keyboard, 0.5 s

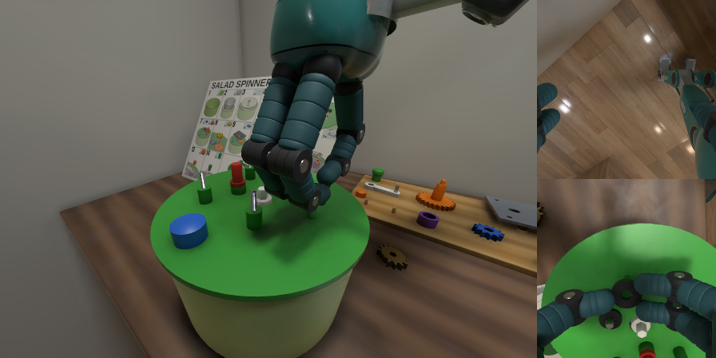R 41 75 138, 0 100 -1, -70 -1 -71, 14, tips 0 -17 129, 12 14 131, -12 14 131. L -437 -87 -72, -1 100 1, 97 0 23, 112, tips 0 65 146, 12 -64 147, -12 -64 147. Base. Head -14 24. Camera 216, 0 41 91, 100 0 0

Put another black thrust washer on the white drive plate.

R> a1 f13 l1 x14
